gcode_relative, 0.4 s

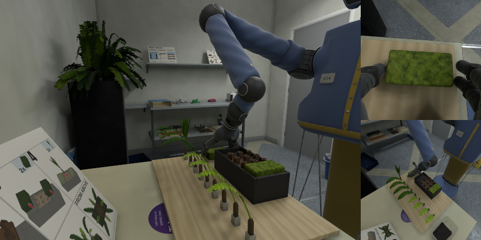R 602 -191 822, -1 -57 -82, -100 1 0, 119, tips 0 -71 177, 15 69 178, -15 71 178. Base. Camera 992 533 1132, -27 -94 -19, -96 28 -2

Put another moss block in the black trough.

G91 G1 X-0.9 Y-4.4 Z5.9 A10.9 B-0.2 C0.0 S119.0
